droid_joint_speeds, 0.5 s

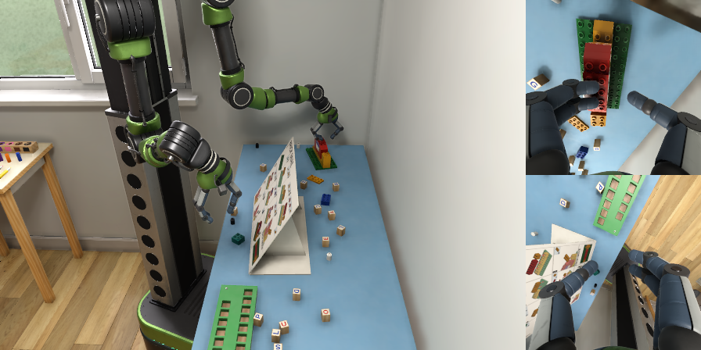R joints 34 -12 132 43 -109 114, 353 -324 1037, 1 0 -100, -64 -77 -1, 43, tips 0 -31 145, 12 30 147, -12 30 147. L joints 51 2 83 16 -48 155, 377 559 830, -1 0 -100, 84 54 -1, 35, tips 0 27 129, 12 -25 128, -12 -25 128. Torso joints 752. Base. Camera 843 -1070 1693, -37 77 -53, 91 41 -3

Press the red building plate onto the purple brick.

[0.02, 0.00, 0.00, 0.01, -0.01, -0.01, 0.65, 0.000, 0.000, 0.000, 0.000, 0.000, 0.000, 0.000, 0.000, 0.000, 0.00, -0.03, 0.14, -0.03, -0.10, 0.04, 0.72, 0.000, 0.000, 0.000, 0.000, 0.000, 0.003, 0.000, 0.000, 0.003, 0.000, 0.000, 0.000, 0.000]
